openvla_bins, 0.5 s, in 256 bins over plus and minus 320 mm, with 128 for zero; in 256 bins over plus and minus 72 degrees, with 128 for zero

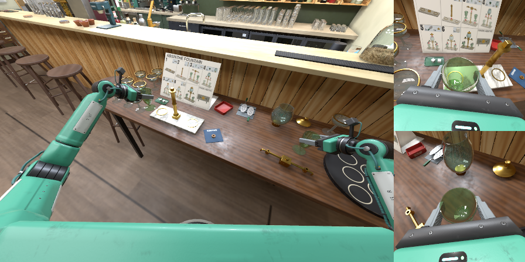R 540 37 633, -24 -13 96, 95 -22 21, 70. L -275 -203 727, 58 -13 80, 74 50 -46, 69. Base. Camera 588, 0 -67 -74

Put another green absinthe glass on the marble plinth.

126 124 124 128 127 128 138 128 128 128 128 128 128 138 128 128 128
